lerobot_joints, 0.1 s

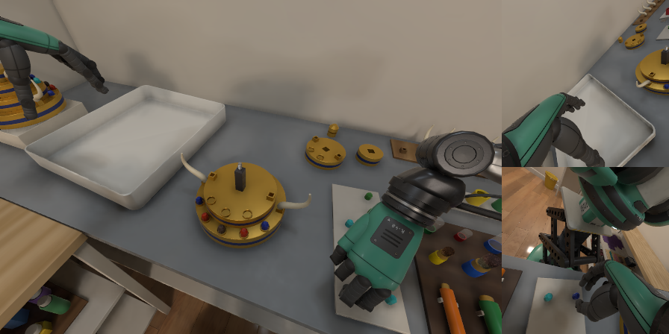R joints 94 80 -84 136 121 -81 -81, 286 -185 51, 0 0 -100, -69 73 0, 24, tips 15 27 124, 24 66 126, 6 66 125, -10 40 66, -21 39 59. L joints 124 71 -90 96 106 -72 -12, 563 303 223, 0 0 -100, -79 61 0, 96, tips 15 12 123, 21 -106 124, 4 -106 125, -13 -107 122, -28 -104 102. Torso joints 147. Base. Head -3 31. Camera 200 -5 405, 70 -4 -72, -5 -100 1
{"right_j1.pos": 93.6, "right_j2.pos": 80.3, "right_j3.pos": -84.1, "right_j4.pos": 136.1, "right_j5.pos": 121.3, "right_j6.pos": -80.9, "right_j7.pos": -81.3, "right_grip.pos": 25, "right_thumb_x.pos": 15.2, "right_thumb_y.pos": 27.5, "right_thumb_z.pos": 124.3, "right_index_x.pos": 23.8, "right_index_y.pos": 66.2, "right_index_z.pos": 125.6, "right_middle_x.pos": 6.0, "right_middle_y.pos": 66.4, "right_middle_z.pos": 125.3, "right_ring_x.pos": -10.0, "right_ring_y.pos": 40.1, "right_ring_z.pos": 65.8, "right_little_x.pos": -21.1, "right_little_y.pos": 38.8, "right_little_z.pos": 59.4, "left_j1.pos": 124.1, "left_j2.pos": 71.4, "left_j3.pos": -89.7, "left_j4.pos": 96.0, "left_j5.pos": 105.9, "left_j6.pos": -71.6, "left_j7.pos": -11.7, "left_grip.pos": 100, "left_thumb_x.pos": 15.1, "left_thumb_y.pos": 12.0, "left_thumb_z.pos": 123.1, "left_index_x.pos": 21.1, "left_index_y.pos": -105.7, "left_index_z.pos": 124.2, "left_middle_x.pos": 4.0, "left_middle_y.pos": -106.2, "left_middle_z.pos": 125.3, "left_ring_x.pos": -12.5, "left_ring_y.pos": -106.9, "left_ring_z.pos": 121.5, "left_little_x.pos": -28.1, "left_little_y.pos": -104.4, "left_little_z.pos": 102.2, "t1.pos": 147.5, "forward.pos": 0.0, "left.pos": 0.0, "turn_left.pos": 0.0, "pan.pos": -3.0, "tilt.pos": 31.0}

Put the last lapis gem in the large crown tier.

{"right_j1.pos": 93.2, "right_j2.pos": 80.2, "right_j3.pos": -84.3, "right_j4.pos": 136.1, "right_j5.pos": 120.7, "right_j6.pos": -80.6, "right_j7.pos": -81.3, "right_grip.pos": 25, "right_thumb_x.pos": 15.3, "right_thumb_y.pos": 27.4, "right_thumb_z.pos": 124.8, "right_index_x.pos": 23.8, "right_index_y.pos": 66.0, "right_index_z.pos": 125.3, "right_middle_x.pos": 6.0, "right_middle_y.pos": 66.5, "right_middle_z.pos": 125.8, "right_ring_x.pos": -10.1, "right_ring_y.pos": 40.0, "right_ring_z.pos": 65.8, "right_little_x.pos": -20.7, "right_little_y.pos": 38.9, "right_little_z.pos": 59.5, "left_j1.pos": 124.1, "left_j2.pos": 71.4, "left_j3.pos": -89.7, "left_j4.pos": 96.0, "left_j5.pos": 105.9, "left_j6.pos": -71.6, "left_j7.pos": -11.7, "left_grip.pos": 100, "left_thumb_x.pos": 15.1, "left_thumb_y.pos": 12.0, "left_thumb_z.pos": 123.1, "left_index_x.pos": 21.1, "left_index_y.pos": -105.7, "left_index_z.pos": 124.2, "left_middle_x.pos": 4.0, "left_middle_y.pos": -106.2, "left_middle_z.pos": 125.3, "left_ring_x.pos": -12.5, "left_ring_y.pos": -106.9, "left_ring_z.pos": 121.5, "left_little_x.pos": -28.1, "left_little_y.pos": -104.4, "left_little_z.pos": 102.2, "t1.pos": 147.5, "forward.pos": 0.0, "left.pos": 0.0, "turn_left.pos": 0.0, "pan.pos": -3.0, "tilt.pos": 30.9}
